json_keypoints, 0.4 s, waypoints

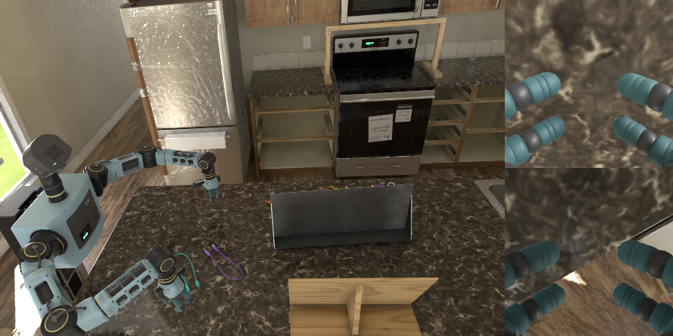R 488 -252 122, 1 1 -100, 81 -58 0, 36, tips 19 -26 111, 19 26 111, -19 26 110, -19 -26 110. L 525 392 70, -1 0 -100, -45 89 0, 36, tips 19 26 110, 19 -26 110, -19 -26 110, -19 26 110. Base. Camera 859 -1017 1146, -8 84 -54, 100 3 -8
{"right": {"points": [486.7, -253.5, 242.1, 465.0, -236.0, 122.1, 510.8, -268.9, 122.2], "thumb": [18.6, -26.3, 110.7], "index": [18.6, 26.3, 110.6], "middle": [-18.6, 26.0, 110.2], "ring": [-18.6, -26.0, 110.3]}, "left": {"points": [525.6, 392.2, 189.9, 512.2, 416.5, 69.9, 537.4, 366.8, 69.9], "thumb": [18.6, 25.9, 110.2], "index": [18.6, -26.0, 110.3], "middle": [-18.6, -25.6, 109.9], "ring": [-18.6, 26.0, 110.3]}, "base": [0.0, 0.0, 0.000]}

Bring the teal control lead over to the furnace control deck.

{"right": {"points": [471.1, -137.5, 207.5, 442.9, -135.9, 87.6, 499.1, -132.3, 87.6], "thumb": [18.6, -26.9, 110.6], "index": [18.6, 26.3, 110.7], "middle": [-18.6, 26.1, 110.1], "ring": [-18.6, -26.1, 110.2]}, "left": {"points": [525.6, 392.4, 189.7, 512.3, 416.6, 69.7, 537.3, 367.1, 69.8], "thumb": [18.6, 26.3, 110.3], "index": [18.6, -26.4, 110.4], "middle": [-18.6, -26.6, 109.8], "ring": [-18.6, 26.6, 110.3]}}
